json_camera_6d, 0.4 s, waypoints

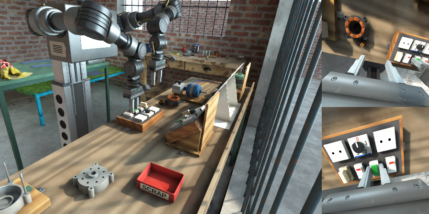R -133 12 968, -6 92 39, -48 32 -82, 23. L -26 -142 1093, -6 92 39, -47 32 -82, 60. Base. Camera 457, 6 -92 -39
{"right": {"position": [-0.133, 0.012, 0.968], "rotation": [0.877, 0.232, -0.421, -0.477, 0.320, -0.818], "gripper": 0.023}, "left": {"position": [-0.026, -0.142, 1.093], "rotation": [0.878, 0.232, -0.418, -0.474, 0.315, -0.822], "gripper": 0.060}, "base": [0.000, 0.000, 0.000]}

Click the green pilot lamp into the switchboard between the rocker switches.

{"right": {"position": [-0.134, 0.028, 0.975], "rotation": [0.876, 0.236, -0.420, -0.478, 0.322, -0.817], "gripper": 0.012}, "left": {"position": [-0.024, -0.141, 1.092], "rotation": [0.878, 0.237, -0.416, -0.475, 0.324, -0.818], "gripper": 0.060}, "base": [0.000, 0.000, 0.000]}
